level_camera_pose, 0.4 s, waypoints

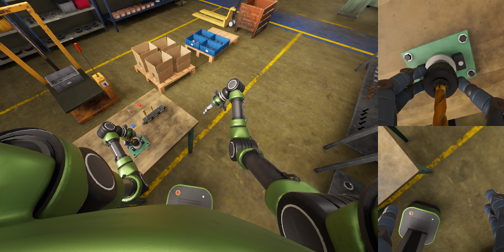R 180 707 542, -3 99 13, 97 0 25, 126, tips 0 -75 146, 12 74 147, -12 74 147. L -385 831 357, 0 100 0, 92 0 40, 42, tips 0 30 145, 12 -29 147, -12 -29 146. Camera 919, 0 86 51, 100 0 0
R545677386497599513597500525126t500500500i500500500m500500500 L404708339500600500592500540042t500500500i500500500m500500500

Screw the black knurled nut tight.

L404708339500600500596500527026t500469488i500525492m500525492
